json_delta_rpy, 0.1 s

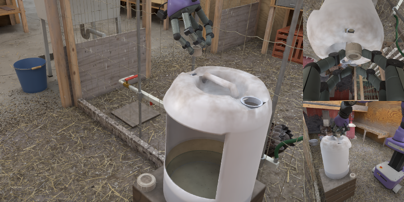R 706 -158 822, 6 -55 -83, 99 11 0, 26, tips 18 -20 147, 18 22 146, -18 13 144, -18 -12 144. Camera 123 -612 1057, 59 65 -49, 74 -67 0

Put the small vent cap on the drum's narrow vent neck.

{"arm": {"grip": 0.09}}
